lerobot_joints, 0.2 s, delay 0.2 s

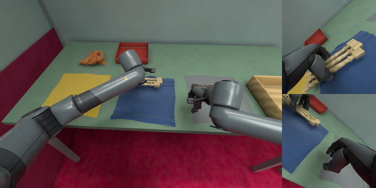R joints 21 85 -43 142 33 -67 78, 473 -228 66, -1 1 -100, 100 -8 -1, 32, tips 17 22 124, 26 71 125, 6 71 125, -15 71 121. L joints 50 28 -52 92 26 -77 57, 653 12 52, 1 -1 -100, -100 10 -1, 55, tips 17 -9 123, 27 -81 124, 6 -81 125, -16 -81 121. Torso joints 584. Base. Head 0 49. Camera 129 0 536, 66 0 -75, 0 -100 0
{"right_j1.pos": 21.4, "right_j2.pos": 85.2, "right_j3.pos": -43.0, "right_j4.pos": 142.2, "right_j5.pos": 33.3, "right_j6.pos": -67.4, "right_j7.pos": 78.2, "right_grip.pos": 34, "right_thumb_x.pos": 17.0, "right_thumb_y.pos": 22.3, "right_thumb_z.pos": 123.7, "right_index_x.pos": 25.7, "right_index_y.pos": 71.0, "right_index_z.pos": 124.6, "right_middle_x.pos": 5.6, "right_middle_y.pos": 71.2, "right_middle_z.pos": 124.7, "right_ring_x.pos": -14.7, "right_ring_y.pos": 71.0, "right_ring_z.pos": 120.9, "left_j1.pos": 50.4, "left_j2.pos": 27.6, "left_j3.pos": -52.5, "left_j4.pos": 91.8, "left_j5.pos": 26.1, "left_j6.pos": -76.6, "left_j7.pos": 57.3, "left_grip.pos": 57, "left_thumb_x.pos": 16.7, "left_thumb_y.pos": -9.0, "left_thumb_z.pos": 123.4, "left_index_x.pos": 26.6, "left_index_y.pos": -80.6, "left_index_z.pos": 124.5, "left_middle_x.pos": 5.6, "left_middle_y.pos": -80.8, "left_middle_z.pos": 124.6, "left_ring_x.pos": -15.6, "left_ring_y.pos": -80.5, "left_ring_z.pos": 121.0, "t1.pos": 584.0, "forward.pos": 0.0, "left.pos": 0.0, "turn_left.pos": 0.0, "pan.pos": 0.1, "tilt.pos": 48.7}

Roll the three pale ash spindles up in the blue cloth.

{"right_j1.pos": 21.4, "right_j2.pos": 85.2, "right_j3.pos": -43.0, "right_j4.pos": 142.3, "right_j5.pos": 33.3, "right_j6.pos": -67.4, "right_j7.pos": 78.2, "right_grip.pos": 34, "right_thumb_x.pos": 17.0, "right_thumb_y.pos": 21.7, "right_thumb_z.pos": 123.8, "right_index_x.pos": 25.8, "right_index_y.pos": 70.2, "right_index_z.pos": 125.3, "right_middle_x.pos": 5.6, "right_middle_y.pos": 71.4, "right_middle_z.pos": 124.8, "right_ring_x.pos": -14.6, "right_ring_y.pos": 71.0, "right_ring_z.pos": 120.8, "left_j1.pos": 45.8, "left_j2.pos": 27.7, "left_j3.pos": -54.4, "left_j4.pos": 102.7, "left_j5.pos": 22.0, "left_j6.pos": -82.1, "left_j7.pos": 61.1, "left_grip.pos": 42, "left_thumb_x.pos": 17.7, "left_thumb_y.pos": -24.8, "left_thumb_z.pos": 122.4, "left_index_x.pos": 25.7, "left_index_y.pos": -72.0, "left_index_z.pos": 123.6, "left_middle_x.pos": 5.6, "left_middle_y.pos": -76.7, "left_middle_z.pos": 124.1, "left_ring_x.pos": -15.5, "left_ring_y.pos": -78.0, "left_ring_z.pos": 121.3, "t1.pos": 584.0, "forward.pos": 0.0, "left.pos": 0.0, "turn_left.pos": 0.0, "pan.pos": 0.2, "tilt.pos": 48.6}
